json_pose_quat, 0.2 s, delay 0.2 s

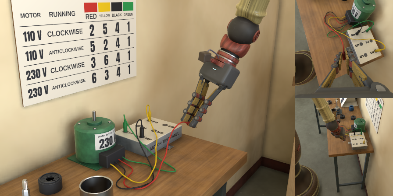R 584 65 96, 20 45 -87, 98 -9 18, 11. Base. Camera 6 703 419, 74 -61 -29, -63 -77 0
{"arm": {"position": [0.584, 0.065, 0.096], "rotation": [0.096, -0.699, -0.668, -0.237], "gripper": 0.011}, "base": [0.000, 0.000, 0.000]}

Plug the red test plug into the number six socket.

{"arm": {"position": [0.623, 0.054, 0.111], "rotation": [0.156, -0.712, -0.578, -0.366], "gripper": 0.000}}
